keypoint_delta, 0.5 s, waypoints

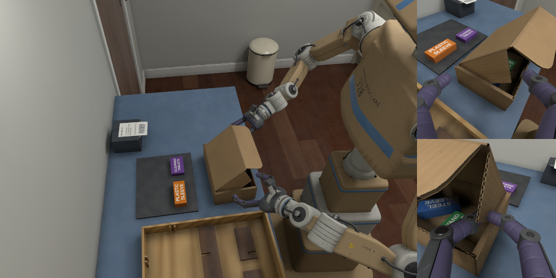R 86 944 841, -78 31 -54, -57 0 82, 0, tips 0 -8 147, 0 7 146. L 125 886 580, -55 45 70, 73 -14 67, 94, tips 0 56 146, 0 -55 147. Base. Camera 1041, 0 75 66, 100 0 0

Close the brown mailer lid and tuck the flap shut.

R499501500501500500501500500t500513493i500482491 L417457529617490499580529578t500500500i500500500 B500500500
